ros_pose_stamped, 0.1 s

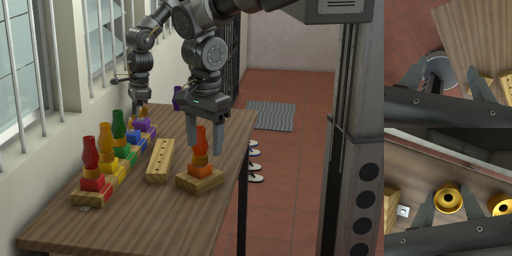R 537 -384 819, 11 2 -99, 19 -98 0, 43. L 408 369 1031, 0 0 -100, 60 -80 0, 67. Base. Camera 579 1465 1511, -12 -92 -37, -99 13 -1
right_pose: {position: {x: 0.5374, y: -0.3838, z: 0.8193}, orientation: {x: -0.994, y: -0.097, z: -0.054, w: 0.003}}
right_gripper: {position: 0.0428}
left_pose: {position: {x: 0.4083, y: 0.3689, z: 1.0305}, orientation: {x: -0.949, y: -0.316, z: 0.001, w: 0.002}}
left_gripper: {position: 0.0675}
base: {forward: 0.0000, left: 0.0000, turn_left: 0.000}

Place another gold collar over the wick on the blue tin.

right_pose: {position: {x: 0.5368, y: -0.3810, z: 0.8444}, orientation: {x: -0.993, y: -0.106, z: -0.054, w: 0.004}}
right_gripper: {position: 0.0352}
left_pose: {position: {x: 0.4086, y: 0.3687, z: 1.0306}, orientation: {x: -0.949, y: -0.316, z: 0.001, w: 0.002}}
